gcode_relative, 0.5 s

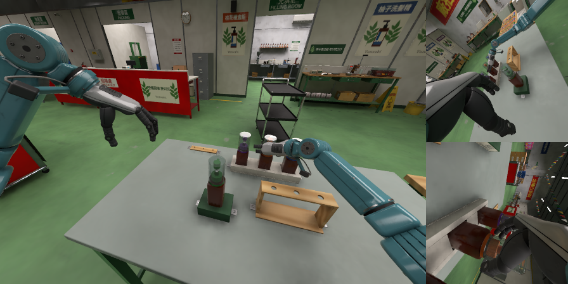R 765 -80 935, 82 1 -57, -2 100 -1, 68, tips 15 5 124, 24 88 125, 6 88 125. L 441 310 1123, 0 0 -100, -58 82 0, 78, tips 15 0 125, 24 -93 126, 7 -94 126. Base. Head 15 32. Camera 183 23 1315, 82 22 -53, 26 -97 0

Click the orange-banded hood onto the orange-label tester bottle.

T1 G91 G1 X-0.2 Y-0.5 Z22.5 A0.6 B0.2 C-1.1 S67.6
